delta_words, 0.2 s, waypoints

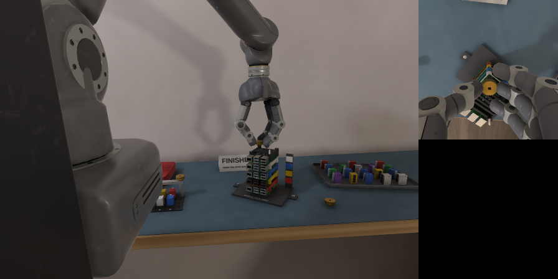R 140 158 669, 0 100 -1, 100 0 7, 18, tips 0 -20 175, 30 15 176, 0 22 178, -30 14 176. Base. Camera 310, -1 23 97, 100 4 0

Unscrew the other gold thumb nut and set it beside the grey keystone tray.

R right 1 ccw 28 close 15t500509497i500499500m500491497r500500500 B500500500
